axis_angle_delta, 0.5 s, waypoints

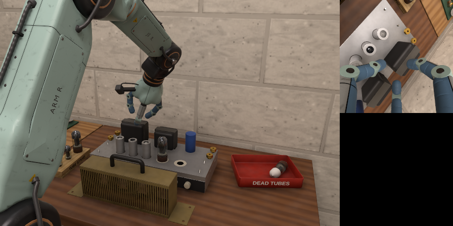R 546 85 1056, 23 43 -87, 92 20 35, 42, tips 0 -29 146, 26 14 147, -25 15 146. Base. Camera -232 -325 1408, 87 34 -37, 37 -93 0

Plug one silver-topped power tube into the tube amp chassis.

position: -3.0 14.2 -0.8; rotation: -0.51 0.06 0.86 34.3; gripper: 4.3; index: 0.0 0.0 -0.1; middle: 0.0 0.0 0.0
base: 0.0 0.0 0.0
